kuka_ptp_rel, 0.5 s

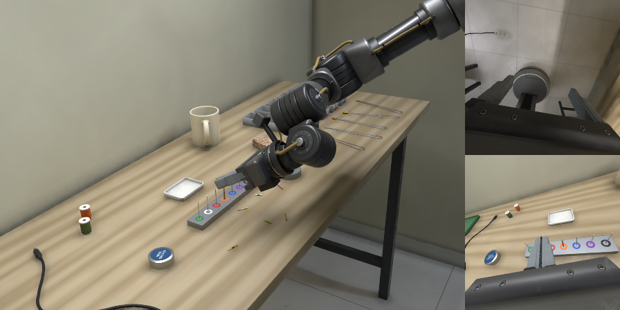R joints 34 49 -33 87 -59 -95 -29, 554 -613 79, 27 -83 -48, -96 -25 -11, 2. L joints 125 -15 -131 85 -41 37 -166, 509 -53 223, 0 0 -100, 0 -100 0, 110. Torso joints 741. Camera 1218 -21 562, -69 -58 -43, -63 78 -5

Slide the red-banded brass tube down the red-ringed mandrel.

R: PTP_REL {A1 5.72, A2 2.04, A3 -15.37, A4 -2.79, A5 1.67, A6 -0.82, A7 3.03}
R: GRIP(0.0)
